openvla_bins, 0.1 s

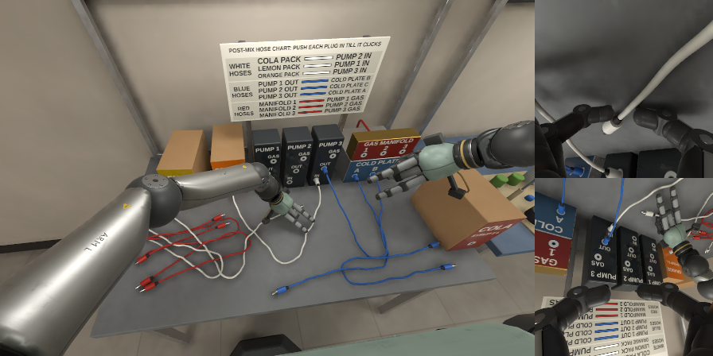R 328 -26 572, -44 13 89, -74 51 -44, 25, tips 0 -22 129, 23 103 129, 0 21 130, -23 103 129. L 85 136 866, 39 47 80, -70 -42 58, 18, tips 0 19 129, 23 -103 129, 0 -17 130, -23 -103 129. Base. Camera 741, 0 -67 -75

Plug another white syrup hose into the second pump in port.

128 128 128 128 128 128 51 128 128 128 128 128 128 128 128 128 128 128 128 131 126 130 131 130 128 37 128 128 128 128 128 128 128 128 128 128 128 128 128 128 128
